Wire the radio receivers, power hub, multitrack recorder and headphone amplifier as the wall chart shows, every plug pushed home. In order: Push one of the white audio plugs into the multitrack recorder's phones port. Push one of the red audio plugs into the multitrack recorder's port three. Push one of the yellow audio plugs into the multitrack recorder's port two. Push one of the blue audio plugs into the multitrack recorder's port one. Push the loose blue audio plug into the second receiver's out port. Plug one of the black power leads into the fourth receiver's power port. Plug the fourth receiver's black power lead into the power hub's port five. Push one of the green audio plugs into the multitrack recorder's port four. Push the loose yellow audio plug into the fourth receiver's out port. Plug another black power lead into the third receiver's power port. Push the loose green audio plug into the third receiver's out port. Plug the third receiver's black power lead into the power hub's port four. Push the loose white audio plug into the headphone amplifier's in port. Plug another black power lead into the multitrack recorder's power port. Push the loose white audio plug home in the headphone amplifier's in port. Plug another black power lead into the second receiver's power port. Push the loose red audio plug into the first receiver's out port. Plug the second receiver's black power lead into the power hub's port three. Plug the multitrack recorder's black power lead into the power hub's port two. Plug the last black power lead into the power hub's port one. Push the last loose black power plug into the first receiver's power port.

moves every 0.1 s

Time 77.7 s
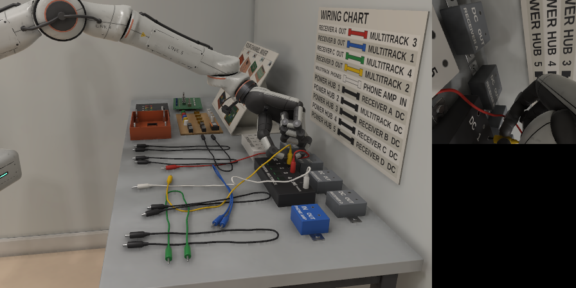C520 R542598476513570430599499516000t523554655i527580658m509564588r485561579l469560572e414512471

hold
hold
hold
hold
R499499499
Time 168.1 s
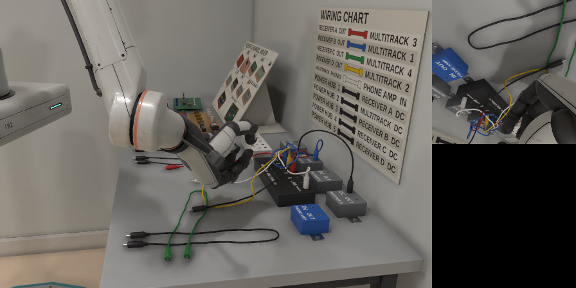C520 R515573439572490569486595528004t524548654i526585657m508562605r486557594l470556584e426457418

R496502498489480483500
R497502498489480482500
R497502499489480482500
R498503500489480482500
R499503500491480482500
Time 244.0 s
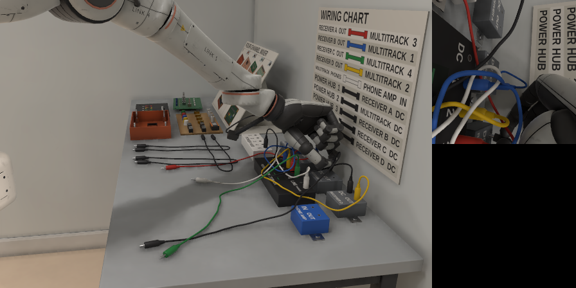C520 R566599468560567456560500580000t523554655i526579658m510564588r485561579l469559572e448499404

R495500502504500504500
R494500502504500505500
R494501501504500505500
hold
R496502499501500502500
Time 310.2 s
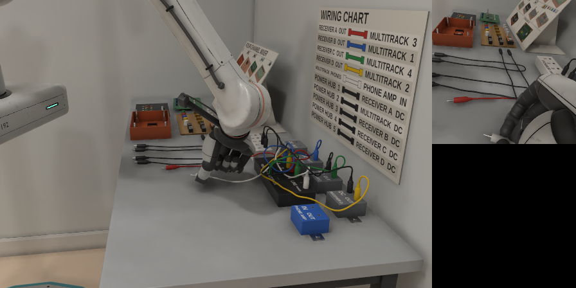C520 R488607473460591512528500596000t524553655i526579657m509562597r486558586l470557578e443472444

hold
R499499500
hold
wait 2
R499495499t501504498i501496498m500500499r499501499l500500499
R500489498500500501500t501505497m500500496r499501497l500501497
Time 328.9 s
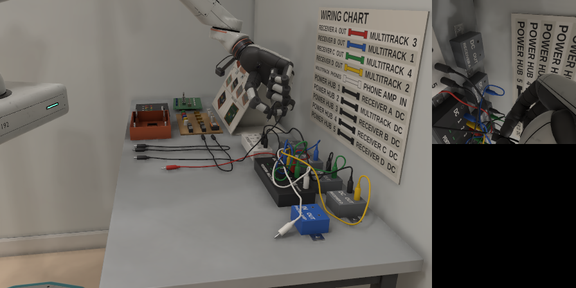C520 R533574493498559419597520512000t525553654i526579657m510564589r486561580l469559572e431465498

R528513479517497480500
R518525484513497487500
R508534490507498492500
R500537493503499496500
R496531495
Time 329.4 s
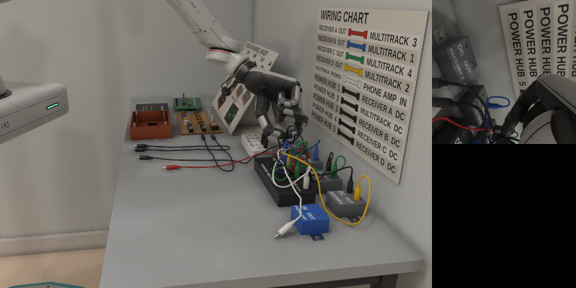C520 R541590488511570430599500516000t525553654i526579657m510564589r486561580l469559572e434466492

R495520495500499499500
R496510497t501508496i501493497
Rt502506496i501494497
Rt501505497i500496498
Ri501496498
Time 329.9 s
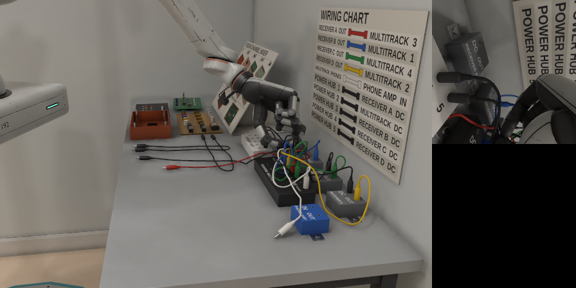C520 R540594487512570430599500516000t525553654i526579657m510564589r486561580l469559572e436469493

hold
hold
R498503501498500500500t501506497i501495498
R497505503497500499500
R497505503497500499500t500507497i501492496
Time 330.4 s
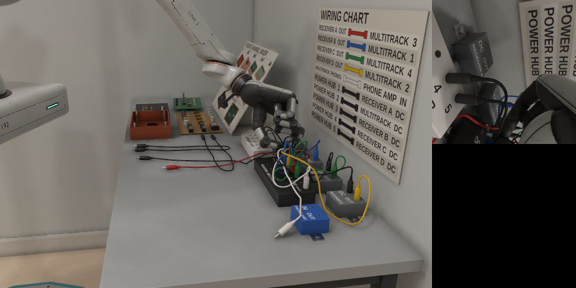C520 R539596488512568428599500516000t525553654i526579657m510564589r486561580l469559572e436471494

R499504501t500506497
R500504499
R500503498i501493497
R500502497
R500502497
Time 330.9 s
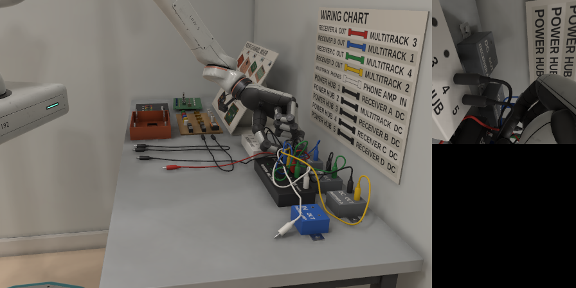C520 R540598488512567427599500516000t524553655i526578657m510564589r486561580l469559572e437473495

R500501496
R500500496
R499500499t501508497i502492496
R497500501
R497500501
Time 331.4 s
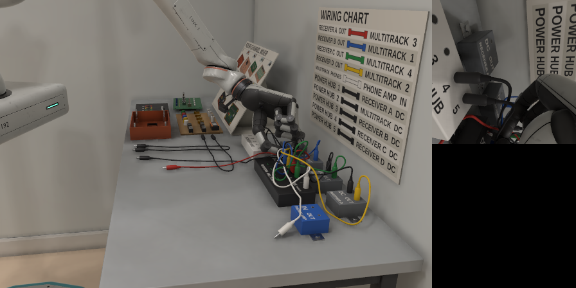C520 R540598487512567427599500516000t524553655i527578657m510564589r486561580l469559572e437473494

Rt501510495i501491495
Rt501511495i501489494
Rt502513494i502488493
R498500500t502514493i503486492
Rt502516492i503485491
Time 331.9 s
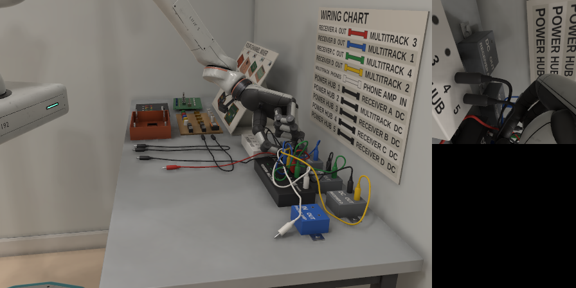C520 R540598488512567427599500516000t524553655i526578657m510564589r486561580l469559572e437474494

R498500501
R497499503501500500500
R497499504
R497499505502500501500
R497500506
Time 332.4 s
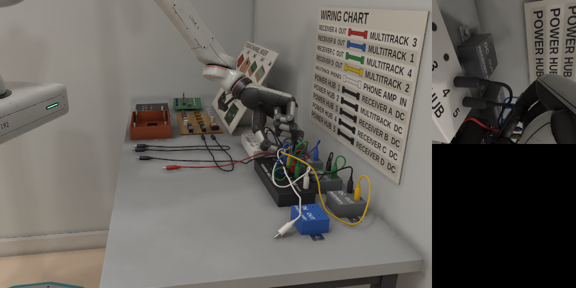C520 R539598489512569428599500516000t523554655i526579657m510564589r486561580l469559572e437473495

R497501506502500500500
hold
R496502502501499501500
hold
R497502500
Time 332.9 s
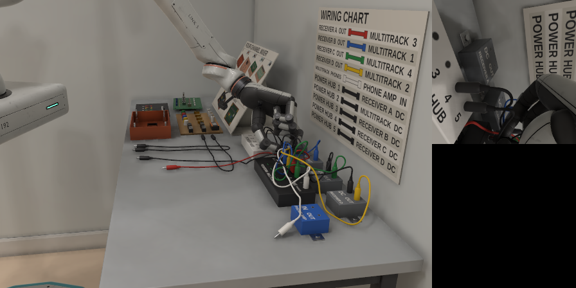C520 R539598491512570429599499517000t523554655i526579658m510564589r486561580l469559572e436473495

hold
hold
hold
R496503500t504518490i504480488m500500501
R496505500t506527484i506472482l500500501
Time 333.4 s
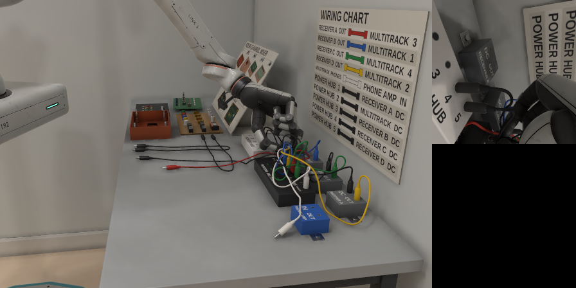C520 R539598491512570430599499517000t523554655i526580658m510564589r486561580l469559572e436473495

R496507500t506529482i506470479
R495510500i506470478
R494510499t507529482i507469478m500500499l501500500
R494511498
R494511499
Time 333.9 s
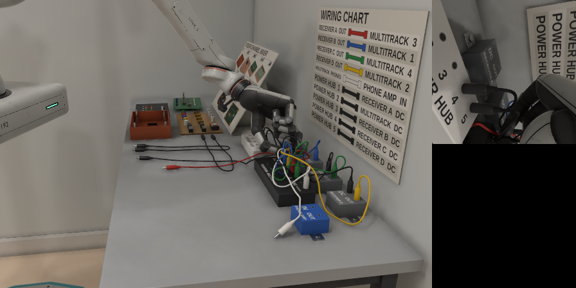C520 R539601491513570430599499517000t521555654i525580659m510564589r486561580l469559573e437474495

R495511499
R495508499500500501500
hold
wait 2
R496504499
R498500499
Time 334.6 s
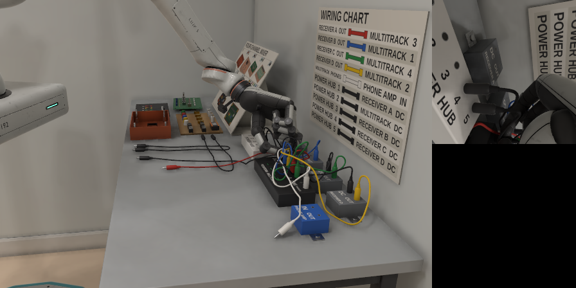C520 R539601491513570430599499516000t521555654i525580659m510564589r486561580l469559573e437474495

R498498499
R499497500
R499496500
hold
hold
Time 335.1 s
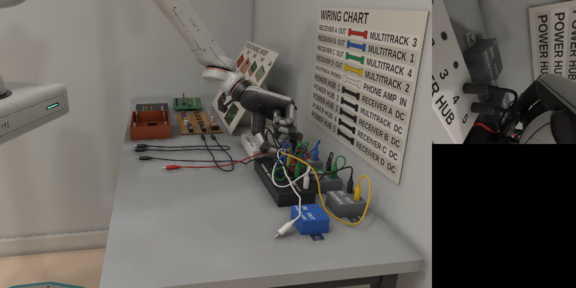C520 R539600491512570429599500517000t522555655i526580659m510564589r486561580l469559573e437474495

hold
R497502499
R496507499
R496508499
hold
R497505499t506521488i505476484m500499504r500499502l501499502
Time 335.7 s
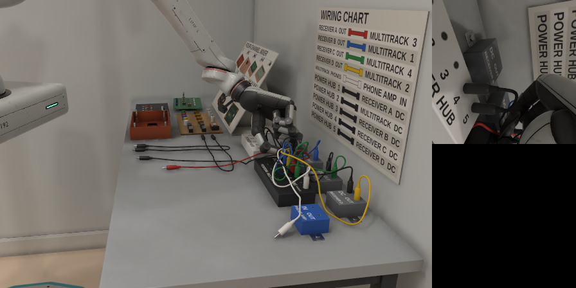C520 R539601491513570430599499516000t521555654i526580659m510564589r486561580l469559573e437475495

R499503499t504506496i502492493m499499508r500497509l501497508
Rt503495500i500504498m499498514r500497507l501498506
R498502499t503493500i499506498m499499512r500498510l501498509
R498497501t502493501i499506500r500499507
R498488504r500498504l501499504
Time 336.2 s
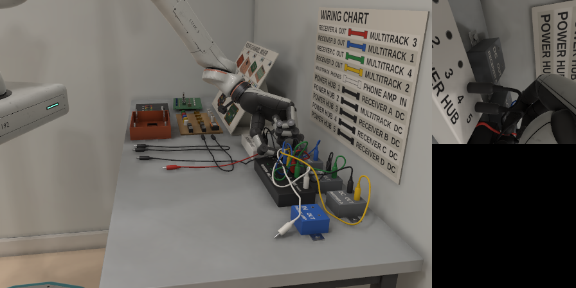C520 R539601491512570430599500517003t525549654i525585656m509561604r486557592l470556583e437475495

R496477509t500499500i500501500m500500502r500500502l500500502
R494466512t500501500i500499500m500500501r500500501
R494453511
R494447504
R493455482
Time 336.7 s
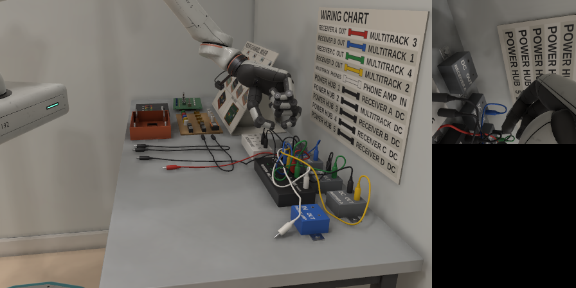C520 R537584496513570430599499517004t525548655i525586657m509561605r486557594l469555585e430462495

R492468460
R492484447
R492493447
R492498456
R494499466
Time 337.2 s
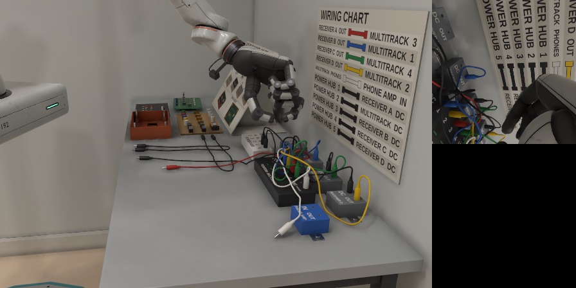C520 R533573472512570430599500517004t525548655i525586657m509561605r486557594l469556585e425449482

R496499478
R497499487
R498499494
hold
hold
hold
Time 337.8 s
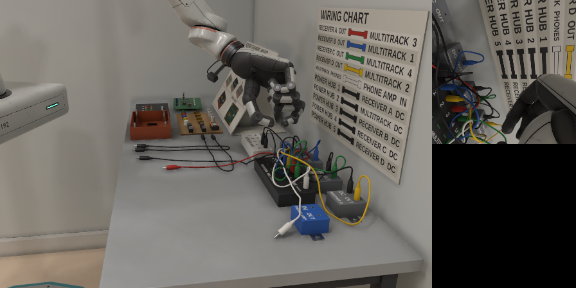C520 R532573465512570430599500517004t525548655i525586657m509561605r486557594l469556585e425448479

B502496500
B507485500
B515471501
B520460501
B522457501
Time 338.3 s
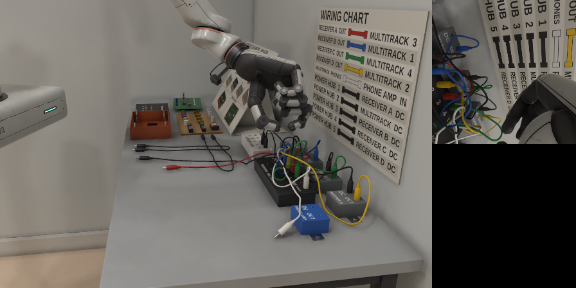C520 R535573453512570430599500517004t525548655i525586657m509561605r486557594l469556585e428448467

B519462501
B514473500
B506488500
hold
hold
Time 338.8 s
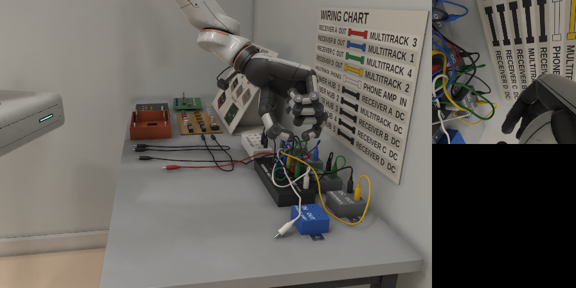C520 R538573441512570430599500517004t525548655i525586657m509561605r486557594l469556585e431447454

hold
hold
hold
hold
hold
